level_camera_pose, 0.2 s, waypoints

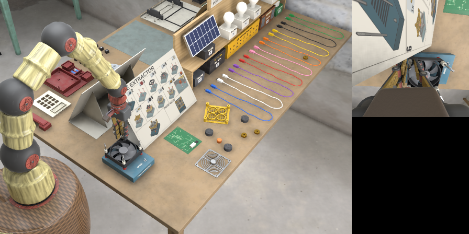R -240 1431 1339, 0 100 0, 84 0 -54, 22. Base. Camera 2323, 0 70 71, 100 0 0
R440858585500600500584500446022 B500500500

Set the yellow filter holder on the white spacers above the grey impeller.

R440853585
